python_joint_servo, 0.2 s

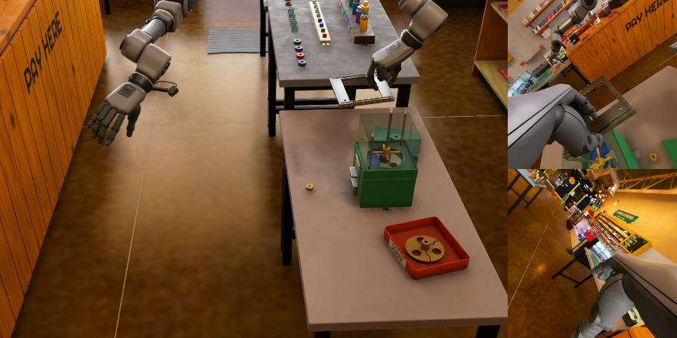R joints 25 6 67 156 37 -161, 685 -274 285, 31 -29 -90, 92 -15 37, 96, tips 15 -12 123, 26 105 124, 5 106 125, -16 106 122, -40 102 103. L joints -27 65 118 87 -54 -60, 314 377 316, 0 1 -100, -31 95 1, 24, tips 15 -28 124, 22 -67 126, 5 -68 126, -12 -43 56, -28 -40 50. Torso joints 672. Base. Camera 1970 385 1179, -79 -18 -58, -22 98 -1
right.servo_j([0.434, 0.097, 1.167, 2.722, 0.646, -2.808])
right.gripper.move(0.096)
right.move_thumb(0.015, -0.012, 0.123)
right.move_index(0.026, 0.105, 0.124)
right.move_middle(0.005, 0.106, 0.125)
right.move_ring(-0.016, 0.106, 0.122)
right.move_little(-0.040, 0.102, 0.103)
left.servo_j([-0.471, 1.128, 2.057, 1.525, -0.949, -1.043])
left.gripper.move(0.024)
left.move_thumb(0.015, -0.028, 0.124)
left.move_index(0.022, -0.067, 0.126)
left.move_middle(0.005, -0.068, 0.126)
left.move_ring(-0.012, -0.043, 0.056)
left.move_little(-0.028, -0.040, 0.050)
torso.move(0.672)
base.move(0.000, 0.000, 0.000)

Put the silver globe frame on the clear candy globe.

right.servo_j([0.435, 0.097, 1.166, 2.724, 0.646, -2.808])
left.servo_j([-0.283, 1.077, 1.866, 1.621, -1.133, -1.195])
left.gripper.move(0.009)
left.move_thumb(0.019, -0.061, 0.110)
left.move_index(0.020, -0.048, 0.119)
left.move_middle(0.005, -0.049, 0.118)
left.move_little(-0.027, -0.039, 0.051)
